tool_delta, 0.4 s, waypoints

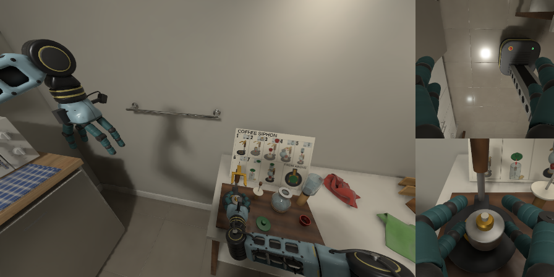R 139 597 386, 19 33 92, 98 -1 -20, 38, tips 19 -27 131, 19 27 131, -19 30 131, -19 -30 131. L -329 244 333, 0 100 0, 98 0 -20, 112, tips 19 66 131, 19 -66 131, -19 -66 131, -19 66 131. Base. Camera 1474, 0 56 83, 100 0 0

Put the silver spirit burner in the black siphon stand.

R504493516501499500500t500500500i500500500m500481496r500518496 L500501500 B500500500
